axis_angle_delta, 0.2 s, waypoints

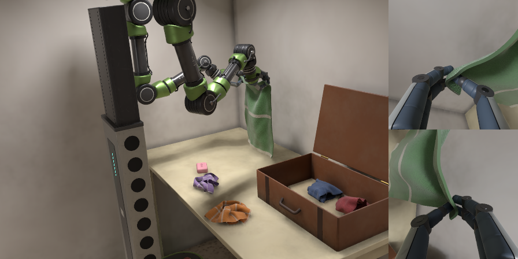R 605 -12 411, 80 32 -50, 46 19 87, 0, tips 0 -6 145, 12 7 148, -12 5 148. L 598 187 410, 98 -2 -20, -18 -47 -87, 0, tips 0 4 144, 12 -8 147, -12 -5 146. Base. Camera -469 -1557 815, 38 87 -31, 90 -43 -9

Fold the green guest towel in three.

right position: 0.0 -0.5 0.0; gripper: 0.0; thumb: 0.0 2.1 -1.2; index: 0.0 -1.8 -0.9; middle: 0.0 -1.9 -1.0
left position: -0.1 0.4 0.0; rotation: 0.59 -0.79 -0.14 0.1; gripper: 0.0; thumb: 0.0 -2.2 -1.3; index: 0.0 1.9 -0.9; middle: 0.0 1.8 -0.9
base: 0.0 0.0 0.0
